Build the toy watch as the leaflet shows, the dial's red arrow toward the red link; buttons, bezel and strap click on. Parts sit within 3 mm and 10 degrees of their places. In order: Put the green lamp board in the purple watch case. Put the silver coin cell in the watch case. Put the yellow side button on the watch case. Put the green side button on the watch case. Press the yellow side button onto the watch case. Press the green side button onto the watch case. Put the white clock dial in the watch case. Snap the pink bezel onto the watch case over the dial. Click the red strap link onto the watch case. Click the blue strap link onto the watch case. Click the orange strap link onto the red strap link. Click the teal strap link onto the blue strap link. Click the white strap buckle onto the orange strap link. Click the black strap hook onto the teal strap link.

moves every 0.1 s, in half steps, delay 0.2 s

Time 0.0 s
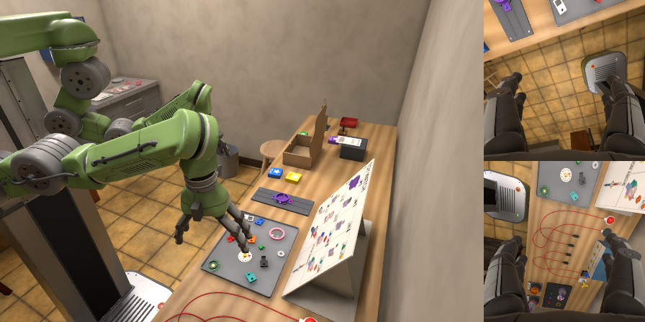C532 R473615356503600504598498479126t518426647i518574647m482574647r482426647e397569365 L457637472503600497428500430126t518574647i518426647m482426647r482574647e384603465

R497498499 L497498499
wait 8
R497496499 Lt500499500i500501500m500501500r500499500
R500484496500500496500 L497496499t500494500i500506500m500506500r500494500
R504466491498502492500 L497494499t500488500i500512500m500512500r500488500
R511432483497504486500 L496494500t500489500i500512500m500512500r500488500
R516402471498504480500 L496494500t500491500i500511500m500511500r500489500
R515388462496506477500 L497494499t500494500i500511500m500511500r500489500
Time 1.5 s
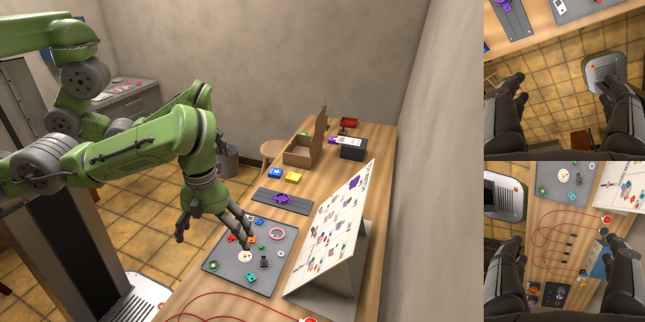C532 R474611355506600503597495478126t518426647i518574647m482574647r482426647e397568365 L457636472503600497428500430119t518567647i518433647m482433647r482567647e384603465

R510388456496508477500 L497492499t500495500i500511500m500511500r500489500
R502390453495508478500e493458479 Lt500495500i500511500m500511500r500489500
R496394452495508478500e489458481 L497494499t500493500i500511497m500511497r500489497
R491402450496510480500e488462479 L497494499t500492499i500511492m500511492r500489492e503498501
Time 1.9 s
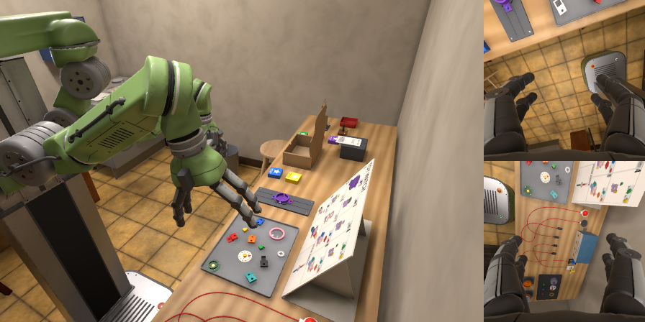C532 R479589348522598500594479474126t518426647i518574647m482574647r482426647e396560361 L457635472503600497428500430094t518557647i518447647m482447647r482553647e384602465

R487410448495510482500e495482487 L497494499t500491500i500512487m500512487r500488487e502496499
R483422448496510484500 Lt500491497i500512487m500512487r500488487
R483434452497508486500 Lt500491493i500511491m500511491r500489491
R485458465498506492500 Lt500491490i500511496m500511496r500489496
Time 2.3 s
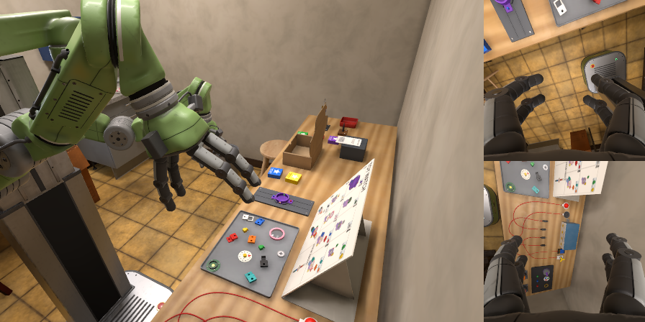C532 R478568337536593495588464469126t518426647i518574647m482574647r482426647e394553357 L457634472503600497428500430069t518548646i518462639m482462639r482538639e384601465

R488480479498504496500 Lt500489487i500508499m500508499r500492499
R492492490 Lt500489491
L498498501t500492495
Lt500494498
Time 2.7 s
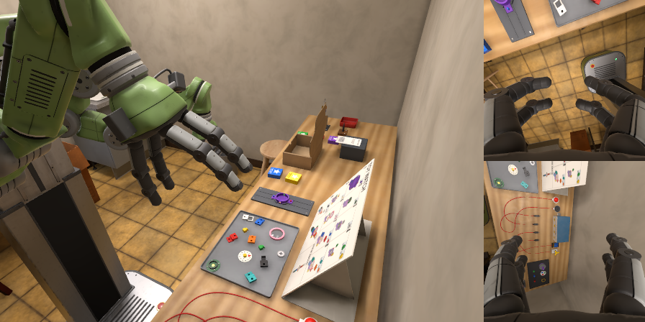C532 R476558329542590491584458465126t518426647i518574647m482574647r482426647e393550353 L457634472503600497428500430043t518534636i518476631m482476631r482524631e384601465

Lt500495499
Lt500501500i500501500m500501500r500498500
Lt500497500r500499500
R495498498e490488503 L495498498501500497500
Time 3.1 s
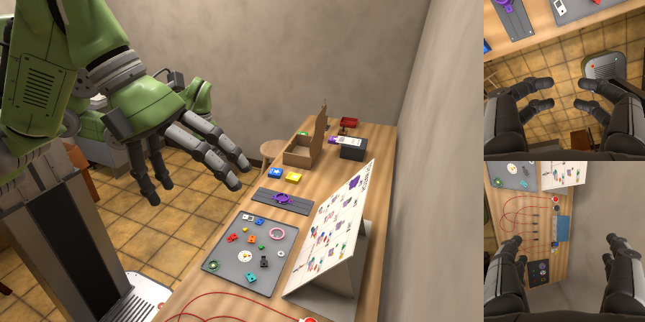C532 R476557328542590491584458465126t518426647i518574647m482574647r482426647e393550353 L457634472503600497428500430031t518525630i518478631m482478631r482522631e384601465

R493498499 Lr500501500
hold
hold
hold
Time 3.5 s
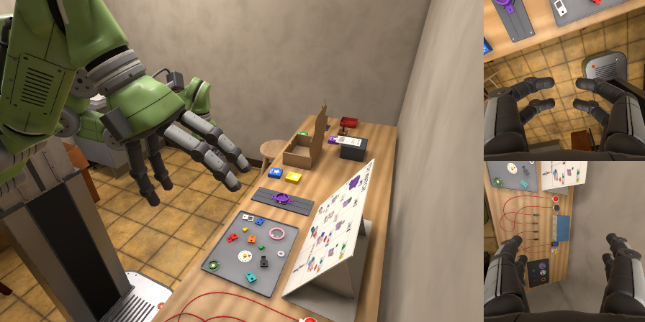C532 R475557328542590491584458465126t518426647i518574647m482574647r482426647e391548354 L457634472504600498428501431028t518522630i518478631m482478631r482521631e384602465

hold
B501506500
B503516500
B504527500
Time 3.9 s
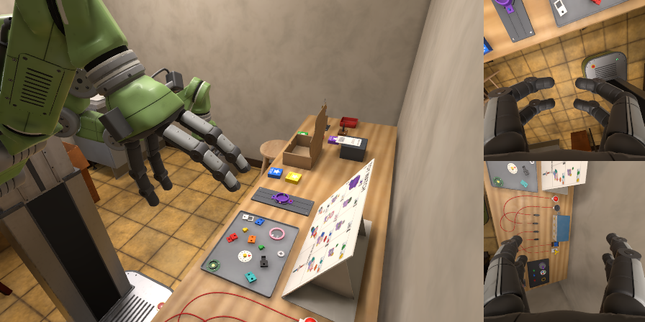C532 R475557328542590491584458465126t518426647i518574647m482574647r482426647e391548354 L457634472504600498428501430027t518522630i518478631m482478631r482522631e384602465

B506536500
B507544501
L502502508498500501500 B508551501
B509555501
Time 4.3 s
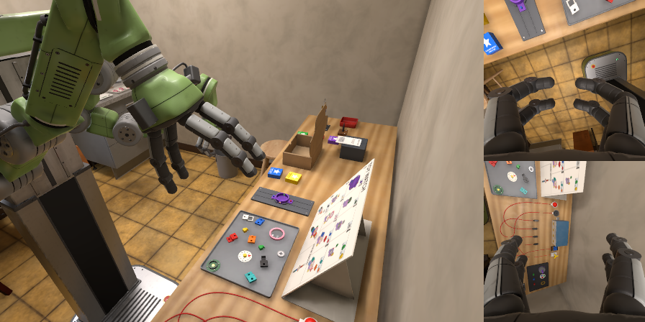C532 R482557338542590491584458465126t518426647i518574647m482574647r482426647e398548362 L464634482504600498428501430027t518522630i518478631m482478631r482522631e390602473

B509556500
L497498499 B509554500
B508551501
B508545501
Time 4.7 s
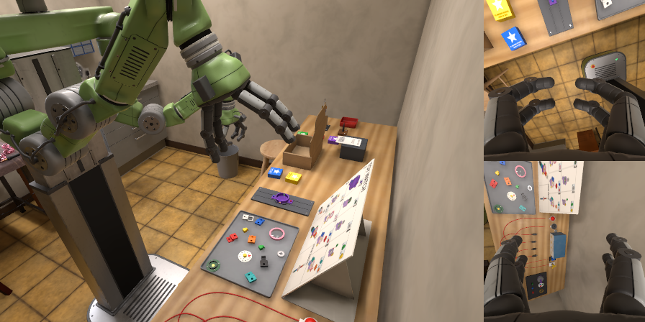C532 R498557359542590491584458466126t518426647i518574647m482574647r482426647e412548381 L479634502503600497428501430027t518522630i518478631m482478631r482522631e404601492

B506538500
B505530500
B503519500
B501508500
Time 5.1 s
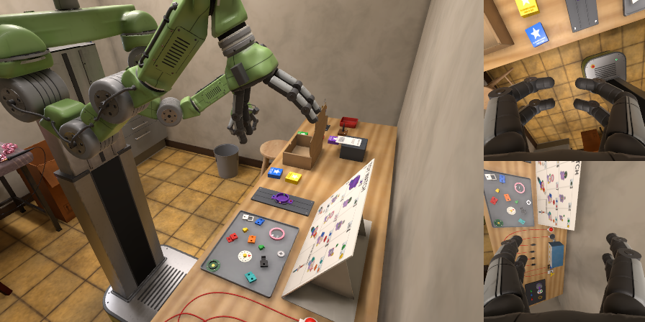C532 R510557375542590491584458466126t518426647i518574647m482574647r482426647e424548398 L491634518503600497428500430027t518522630i518478631m482478631r482522631e416601509

hold
hold
hold
hold
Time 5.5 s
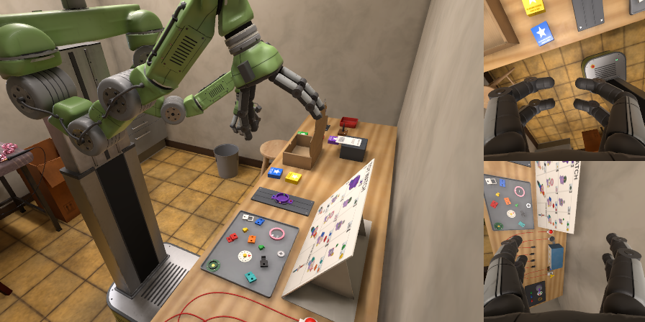C532 R511557377542590491584458466126t518426647i518574647m482574647r482426647e427548402 L492634520504600497428501430027t518522630i518478631m482478631r482522631e419601513

hold
hold
hold
hold
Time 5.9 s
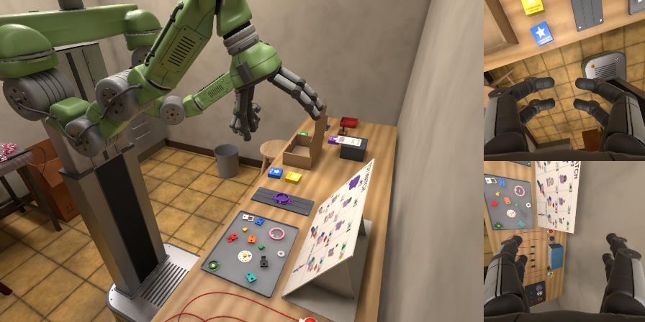C532 R511557377542590491584458466126t518426647i518574647m482574647r482426647e427548402 L492634520503600497428501430027t518522630i518478631m482478631r482522631e419601513

hold
hold
hold
L500502500502504499500
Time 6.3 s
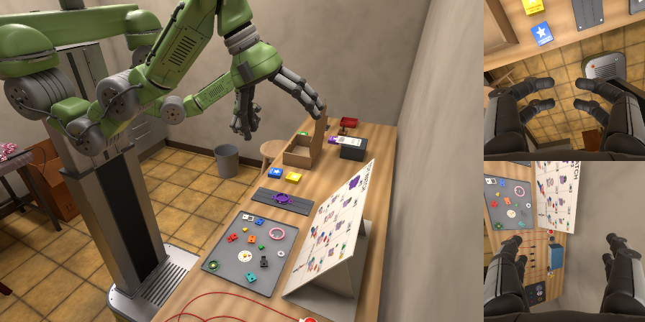C532 R511557377542590491584458466126t518426647i518574647m482574647r482426647e427548402 L492634520504600497428501430027t518522630i518478631m482478631r482522631e419601513

L500506500503510501500
L499506498505516502500
L498508496507520501500
L498512496509526500500
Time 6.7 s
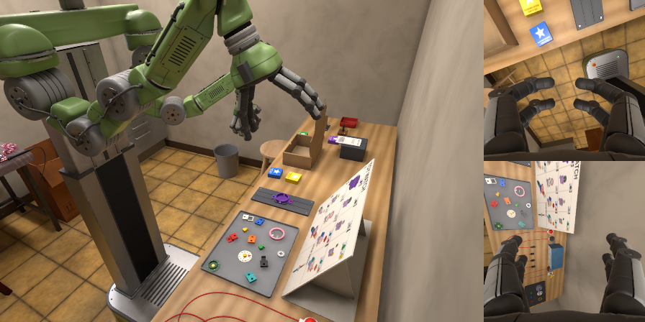C532 R511557377542590491584458466126t518426647i518574647m482574647r482426647e427548402 L492635520503600499425501434027t518522630i518478631m482478631r482522631e419602513

L500514496510532501500
L501516493513538502500
L502518492515542503500
L503520494516546505500
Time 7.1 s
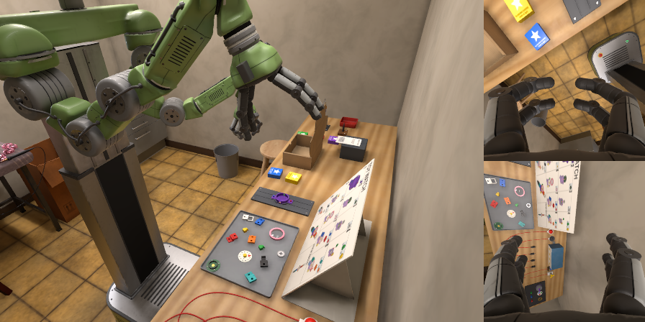C532 R511557377542590491584458466126t518426647i518574647m482574647r482426647e427548402 L493638520502600505413505452027t518522630i518478631m482478631r482522631e419603512

L504522491517552506500
L505522488520558507500
L507522487520564507500
L508522486524568510500
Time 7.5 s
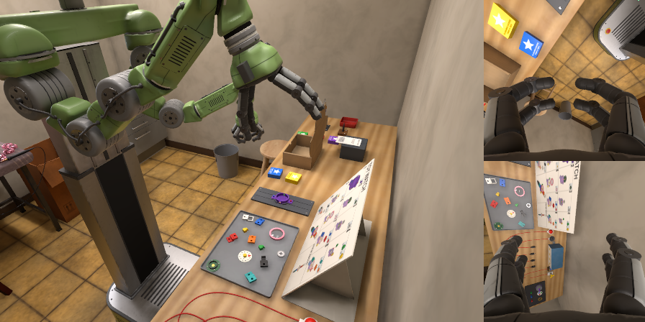C532 R511557377542590491584458466126t518426647i518574647m482574647r482426647e427548402 L494643518502598517401505488027t518522630i518478631m482478631r482522631e419604511

L509522484526572511500
L513520482528576514500
L513518479529580516500
L515516473533584518500
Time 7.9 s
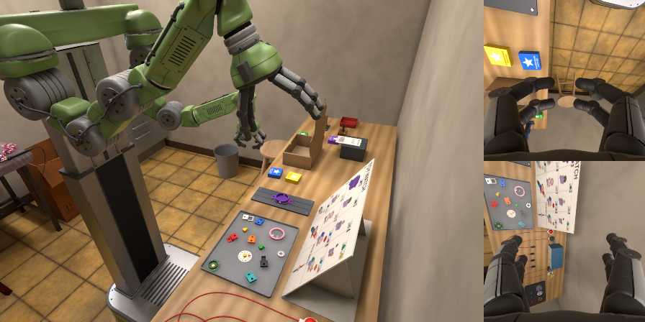C532 R511557377542590491584458466126t518426647i518574647m482574647r482426647e427548402 L497648515508594533409494540027t518522630i518478631m482478631r482522631e418606510

L517514468537586521500
L517512465542590522500
L518508458546592525500
L519506451549594528500
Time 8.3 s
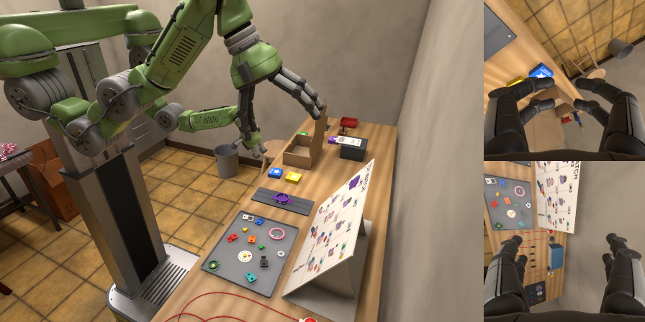C532 R511557377542590491584458466126t518426647i518574647m482574647r482426647e427548402 L501651510520585548453465581027t518522630i518478631m482478631r482522631e417607508

L519502444554596527500
L517500436559596529500
L514496426567596530500
L511492416572596527500
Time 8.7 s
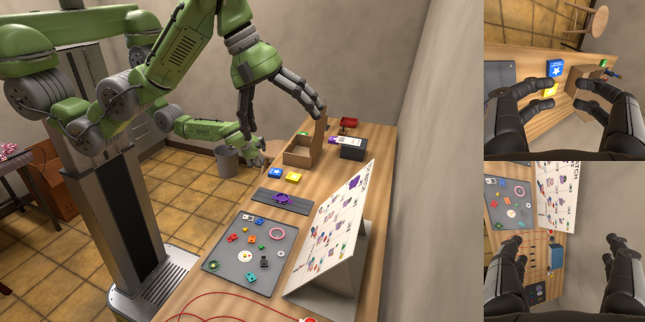C532 R511557377542590491584458466126t518426647i518574647m482574647r482426647e427548402 L507652498543570557522431569027t518522630i518478631m482478631r482522631e416607506

L507488400582596524500
L500484376589598512500
L498486373559580486500
L500494404505544468500
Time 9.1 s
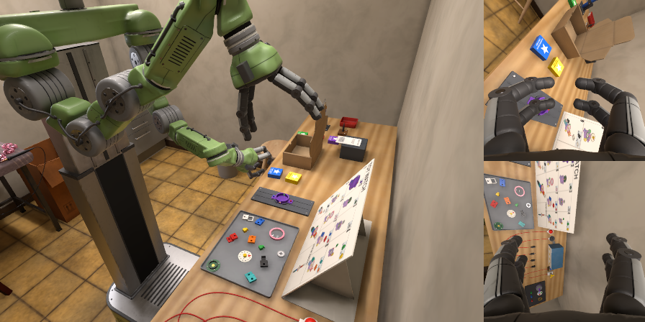C532 R511557377542590491584458466126t518426647i518574647m482574647r482426647e427548402 L510649478571548551561422489027t518522630i518478631m482478631r482522631e415607504

L501502440465518465500
L501506461447508470500
L499510464441508476500
L498512463441508480500
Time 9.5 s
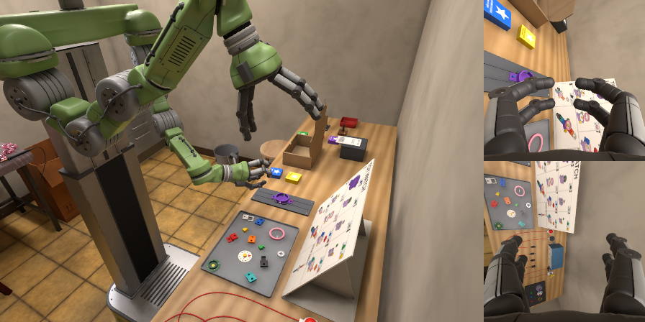C532 R511557377542590491584458466126t518426647i518574647m482574647r482426647e427548402 L511648458591529528537411473027t518522630i518478631m482478631r482522631e413612503

L494514460441510484500
L490514457439510488500
L485518456437512494500
L481518449439516497500
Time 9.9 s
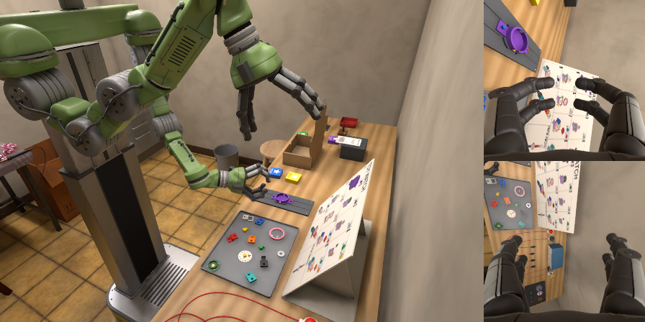C532 R511557377542590491584458466126t518426647i518574647m482574647r482426647e427548402 L510651449596525510523404513027t518522630i518478631m482478631r482522631e411617506

L479514436441522501500
L476504411445534500500e498504501
L466494377457550501500
L452490360475564500500
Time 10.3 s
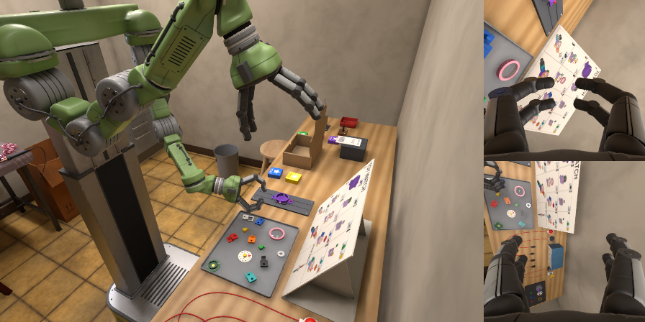C532 R511557377542590491584458466126t518426647i518574647m482574647r482426647e427548402 L506655435596522486526418551027t518522630i518478631m482478631r482522631e409621508

L438488354491570496500
L425488361506572490500
L416488368518574483500
L412486377527574471500
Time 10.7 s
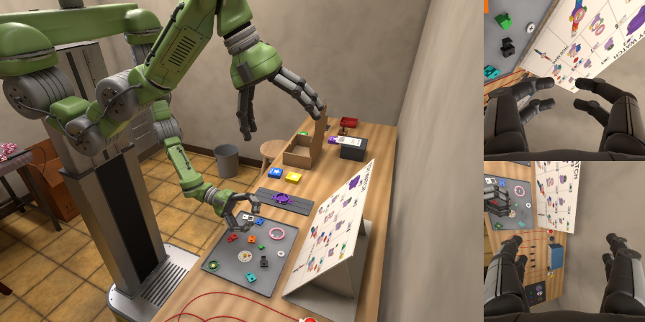C532 R511557377542590491584458466126t518426647i518574647m482574647r482426647e427548402 L495653403580516442548425545027t518522630i518478631m482478631r482522631e410622506

L409488388535574460500
L406492404537574452500e523468455
L407498423536572446500e520486462
L413508441536570446500
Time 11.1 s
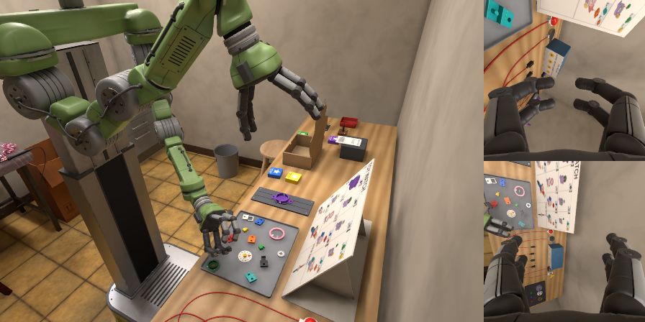C532 R511557377542590491584458466126t518426647i518574647m482574647r482426647e427548402 L475650376544518412541409502027t518522630i518478631m482478631r482522631e414617499

L424502457531568444500
L438502475526564444500
L455498488519560444500
L468492500515558444500
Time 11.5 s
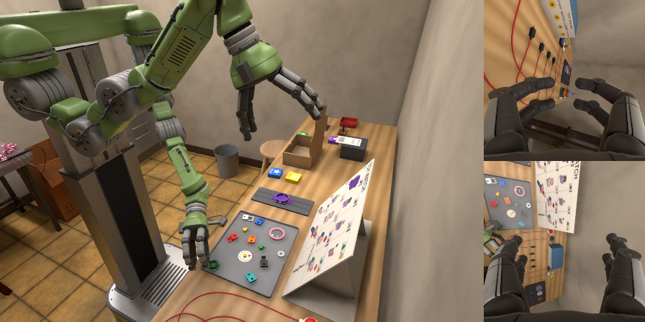C532 R511557377542590491584458466126t518426647i518574647m482574647r482426647e427548402 L456652364507531405494405469027t518522630i518478631m482478631r482522631e417615492

L480490509511554446500
L491490516509552447500
L495492521506550449500
L500494525505548451500
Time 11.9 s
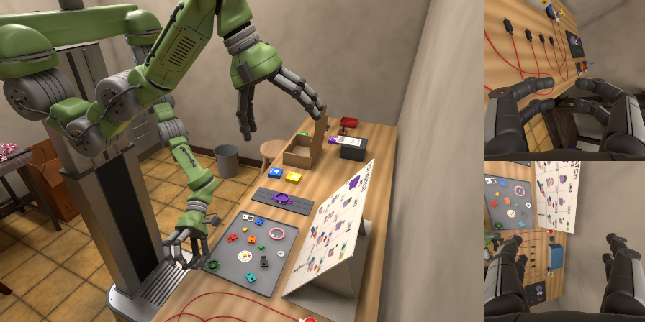C532 R511557377542590491584458466126t518426647i518574647m482574647r482426647e427548402 L449652364484543411445422472027t518522630i518478631m482478631r482522631e421614487

L504496528506544453500
L507498530505542456500
L509498534505540459500
L511500533507538462500
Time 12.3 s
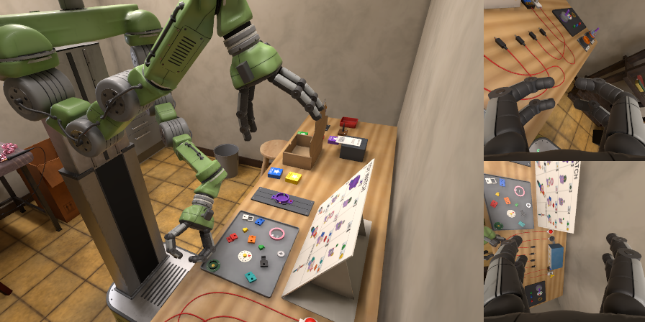C532 R511557377542590491584458466126t518426647i518574647m482574647r482426647e427548402 L449651370473555421414449494027t518522630i518478631m482478631r482522631e424613485

L516500532507536467500
L517500532506532469500
L516500530505528472500
L515500528504526475500
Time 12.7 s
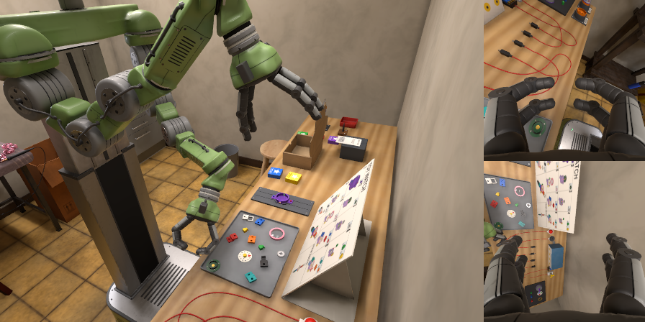C532 R511557377542590491584458466126t518426647i518574647m482574647r482426647e427548402 L452652377469566432405474519027t518522630i518478631m482478631r482522631e427611484

L514500526505524477500
L515498524505522479500
L513498520505518484500
L511500517504514486500
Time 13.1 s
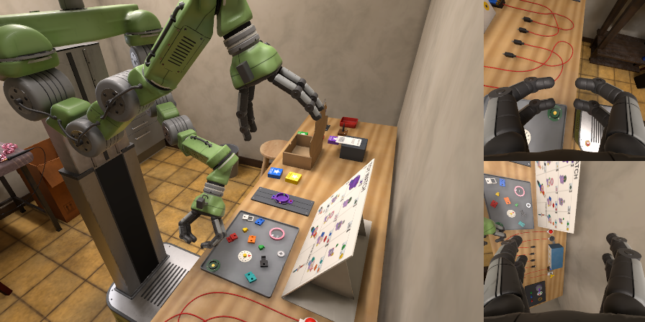C532 R511557377542590491584458466126t518426647i518574647m482574647r482426647e427548402 L456653383470574440407491536027t518522630i518478631m482478631r482522631e429609483

L508500514503510489500
L506498511501508493500
L502498508500506496500
L500498504501502497500
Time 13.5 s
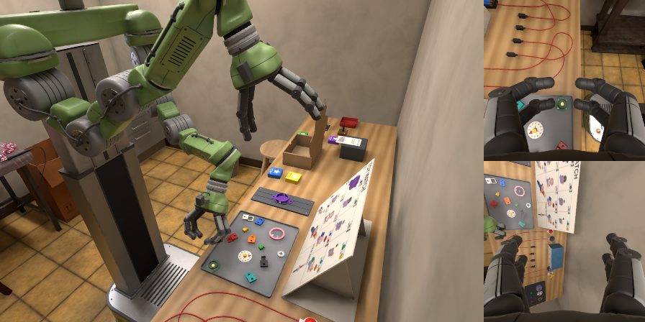C532 R511557377542590491584458466126t518426647i518574647m482574647r482426647e427548402 L459653387471578445411499545027t518522630i518478631m482478631r482522631e430609483

hold
hold
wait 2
L499500503
L500500504
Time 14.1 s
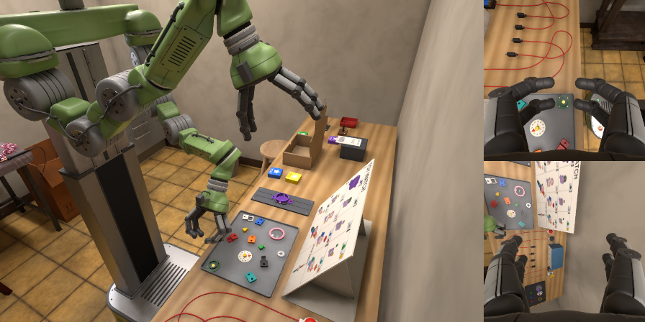C532 R511557377542590491584458466126t518426647i518574647m482574647r482426647e427548402 L459653387471579446412500547027t518522630i518478631m482478631r482522631e430608483

Le507546492
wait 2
R496500502 L498500501
R496510502e504512498 L498510501e503510496
R498526501e504528498 L498526501e503528496
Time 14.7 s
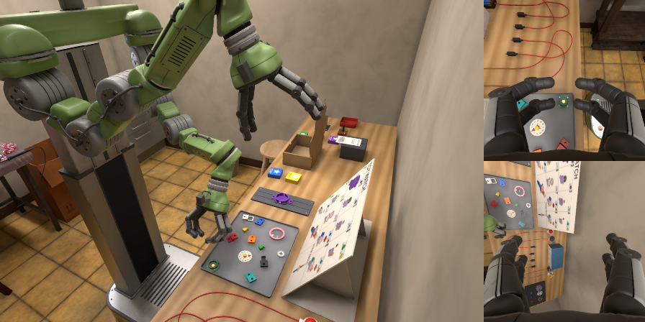C532 R511557377542590491584458466126t518426647i518574647m482574647r482426647e427548402 L459653388471579446411500547027t518522630i518478631m482478631r482522631e430609483

R498540501e504540498 L498538501e504540498
R499540503e502540499 L498540501e504542498
R497532504e502532499 L498532501e504534498
R496514502 L498516501e504518498
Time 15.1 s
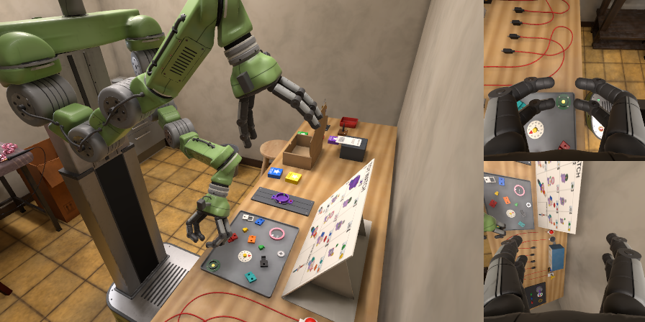C532 R511563377542590491584458466126t518426647i518574647m482574647r482426647e427554402 L459658388471579446411500547027t518522630i518478631m482478631r482522631e430614483

hold
hold
L497498504
hold
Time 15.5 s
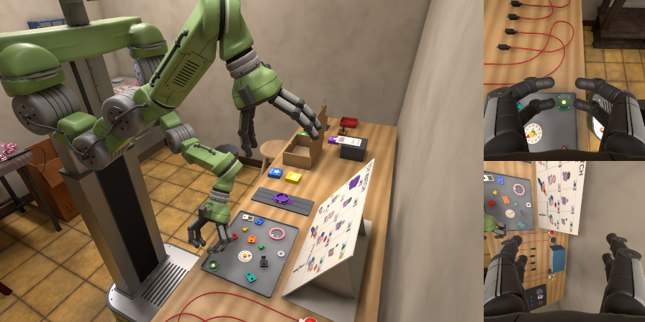C532 R511567376542590491584458466126t518426647i518574647m482574647r482426647e427558402 L460663387471579445411500547027t518522630i518478631m482478631r482522631e430618483

hold
L498508501502500499500
L498516501505500497500
L498530501511500494500
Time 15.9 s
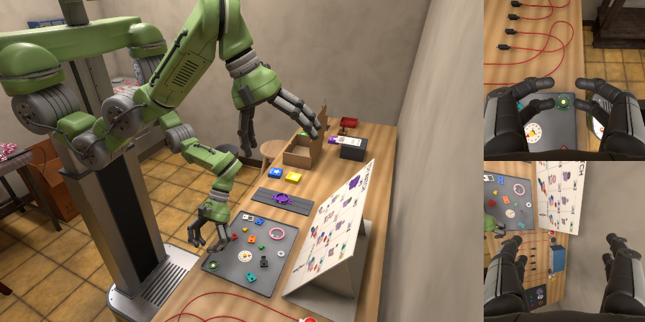C532 R511567377542590491584458466126t518426647i518574647m482574647r482426647e427558402 L459663388471579446411500547027t518522630i518478631m482478631r482522631e430618483

L498544501516500491500
L497542499514500492500
L497528499511500494500
L499516503
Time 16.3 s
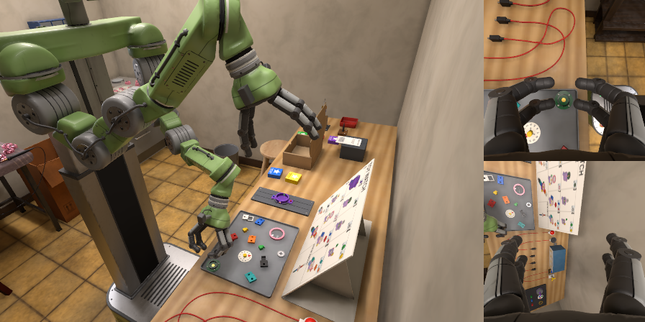C532 R511567377542590491584458466126t518426647i518574647m482574647r482426647e427558402 L459669388474584452412500547027t518522630i518478631m482478631r482522631e430619481

L499506503
hold
hold
hold
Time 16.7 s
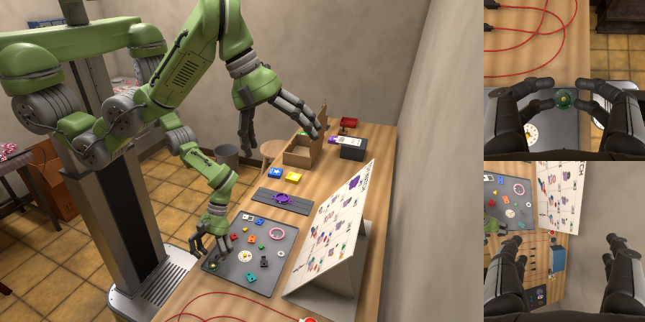C532 R511567376542590491584458466126t518426647i518574647m482574647r482426647e427558402 L460674388476587456412500547027t518522630i518478631m482478631r482522631e430619479

L499514503
L501528506500502500500
L501532506
L499528503
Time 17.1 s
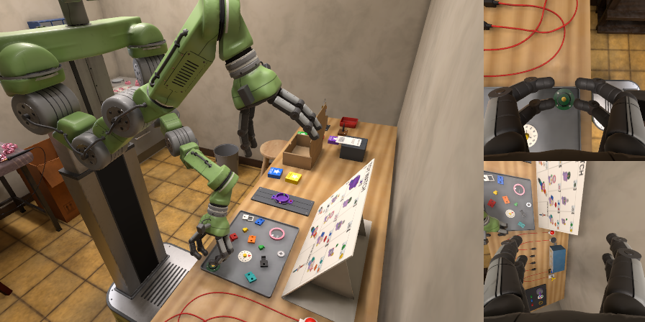C532 R511567377542590491584458466126t518426647i518574647m482574647r482426647e427558402 L460676388476587456412500547027t518522630i518478631m482478631r482522631e430619479

L499522503
L499516503
L498510501
L498508501
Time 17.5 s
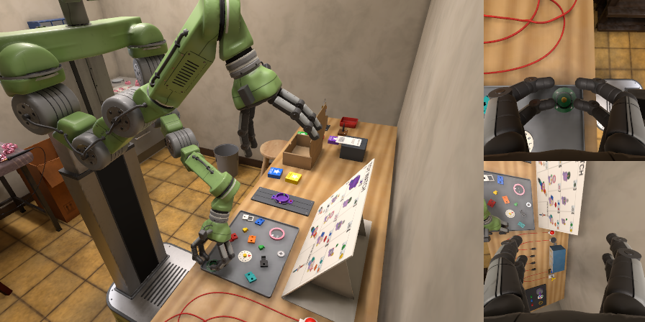C532 R511567377542590491584458466126t518426647i518574647m482574647r482426647e427558402 L460682388476587456412499547027t518522630i518478631m482478631r482522631e430621479

hold
hold
hold
L498500501
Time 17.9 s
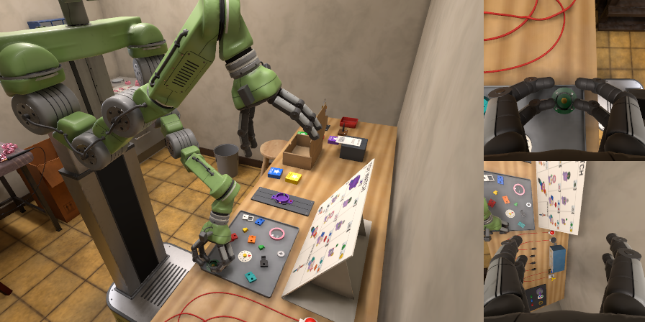C532 R511567376542590491584458466126t518426647i518574647m482574647r482426647e427558402 L460684388476587456412500547027t518522630i518478631m482478631r482522631e430621479

L498502501
hold
L499500503
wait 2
L498500501
L498502501
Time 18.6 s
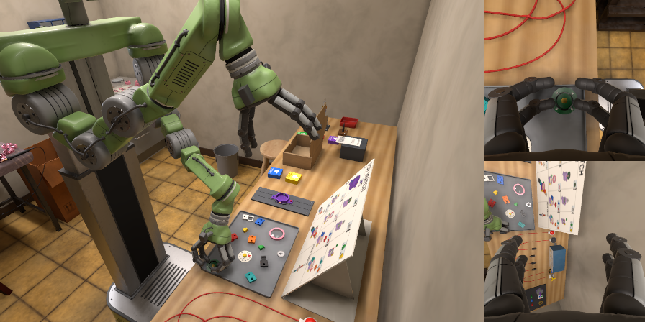C532 R511567377542590491584458466126t518426647i518574647m482574647r482426647e427558402 L460684388476587456412500547027t518522630i518478631m482478631r482522631e430622479

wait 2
Lt500498500i500503500m500503500r500497500
L497498504t500496500i500505500m500505500r500495500
Lt500496500i500505500m500505500
L498498501t500496500i500505500m500500499r500501500
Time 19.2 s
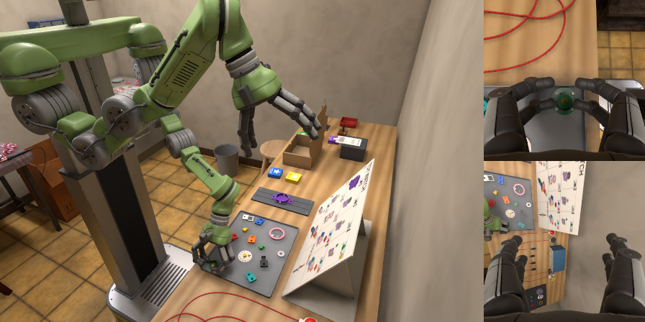C532 R511567377542590491584458466126t518426647i518574647m482574647r482426647e427558402 L460685388476587456412500547026t518522630i518479631m482479631r482522630e431622479

Lt500497500m500500499
Lt500497500
Lt500502500m500501500r500498500
Lt500500499i500504498m500504498r500495498
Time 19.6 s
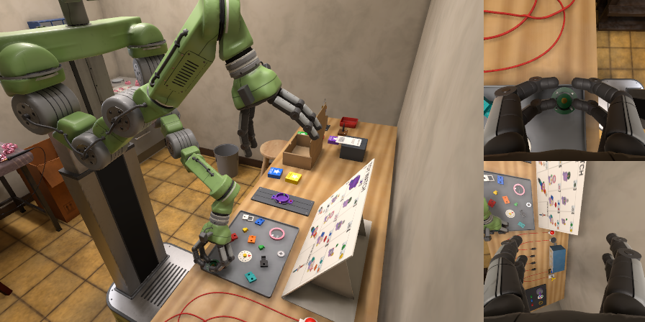C532 R511567377542590491584458466126t518426647i518574647m482574647r482426647e427558402 L460684388476587456412500547016t518517631i518485631m482480630r482521631e430622479

Li500505498m500506498r500494498
Lt500497499i500505498m500506498r500494498
Li500504498m500507497r500493497
Lt500498499m500508497r500492497
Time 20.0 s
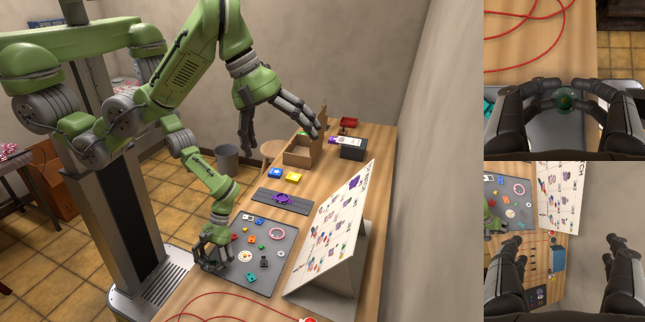C532 R511567377542590491584458466126t518426647i518574647m482574647r482426647e427558402 L460684388476587456412500547011t518516630i518489629m482481630r482520630e430622479

Lt500498498i500503498m500509496r500491496
L498498501t500498499r500490496
L498494501
L498488501
L499480503m500510496
